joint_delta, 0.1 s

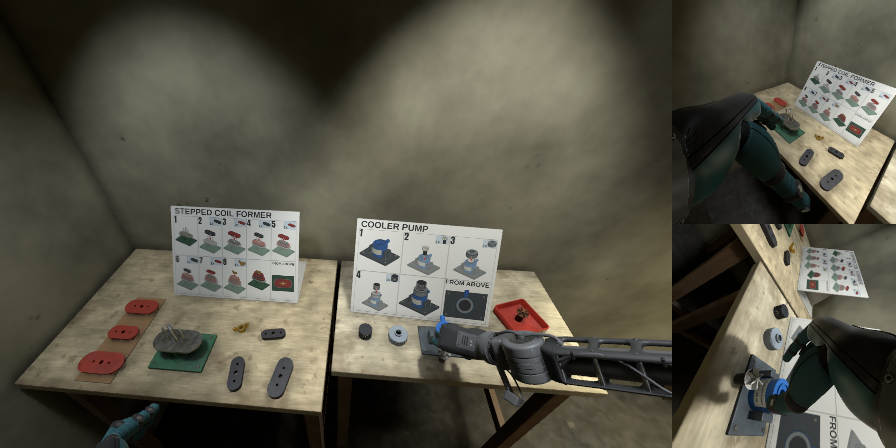R joints 76 108 -120 121 -2 -18 39, 364 -525 95, 28 -45 -85, 85 52 1, 35, tips 15 12 124, 15 81 125, 7 44 75, -10 40 66. L joints 27 25 -38 139 12 -94 87, 461 39 330, 26 -57 -78, -93 -36 -4, 96, tips 15 12 123, 21 -106 124, 4 -106 125, -13 -107 122. Torso joints 421. Base. Camera 228 -53 798, 62 -48 -62, -61 -79 0

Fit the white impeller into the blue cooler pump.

R529488461492465493530501t500500500i500500500m500500500r500500500 B500500500
